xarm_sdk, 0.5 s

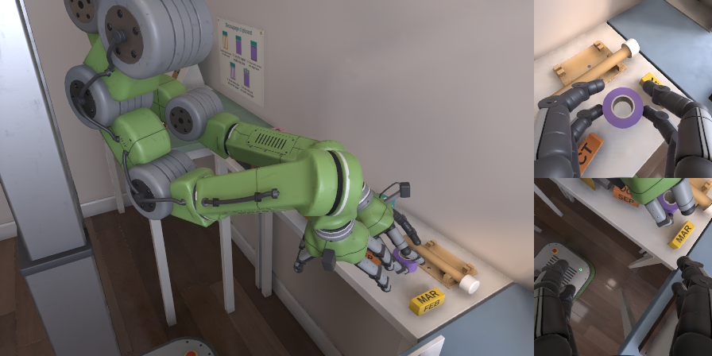R 300 -376 127, 41 22 -89, 61 -79 8, 126, tips 18 -74 147, 18 74 147, -18 74 147, -18 -74 147. L 487 -366 70, 51 -50 -70, -67 -74 4, 45, tips 18 30 146, 18 -30 146, -18 -32 147, -18 32 147. Base. Camera -68 -750 586, 44 75 -49, 87 -50 1
right.set_servo_cartesian([300.0, -375.9, 127.4, 174.7, -27.3, 40.2])
right.set_gripper_position(850)
right.move_thumb(18.4, -73.8, 146.7)
right.move_index(18.4, 73.6, 146.7)
right.move_middle(-18.4, 73.6, 146.7)
right.move_ring(-18.4, -73.7, 146.7)
left.set_servo_cartesian([486.7, -366.0, 69.6, 177.0, -45.2, -40.2])
left.set_gripper_position(301)
left.move_thumb(18.4, 30.4, 146.3)
left.move_index(18.4, -30.2, 146.4)
left.move_middle(-18.4, -32.0, 146.9)
left.move_ring(-18.4, 32.4, 146.8)
base.move(0.0, 0.0, 0.0)

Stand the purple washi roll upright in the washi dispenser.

right.set_servo_cartesian([300.1, -375.6, 127.6, 174.6, -27.2, 40.2])
left.set_servo_cartesian([486.4, -354.5, 86.3, 173.4, -43.8, -34.1])
left.set_gripper_position(302)
left.move_thumb(18.4, 30.7, 146.3)
left.move_index(18.4, -30.2, 146.7)
left.move_middle(-18.4, -27.0, 145.8)
left.move_ring(-18.4, 27.8, 146.8)
base.move(0.1, -0.1, 0.0)
